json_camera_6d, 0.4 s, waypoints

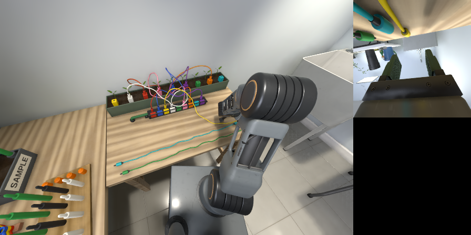R 396 -28 690, 82 7 57, -33 -75 57, 58. Base. Head 1 53. Camera 603, 0 -60 -80
{"arm": {"position": [0.396, -0.028, 0.690], "rotation": [-0.467, 0.654, 0.595, -0.331, -0.754, 0.568], "gripper": 0.058}, "base": [0.000, 0.000, 0.000], "head": [0.017, 0.924]}

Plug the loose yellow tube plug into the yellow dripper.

{"arm": {"position": [0.405, 0.000, 0.727], "rotation": [-0.456, 0.676, 0.578, -0.388, -0.736, 0.555], "gripper": 0.023}, "base": [0.000, 0.000, 0.000], "head": [0.016, 0.924]}
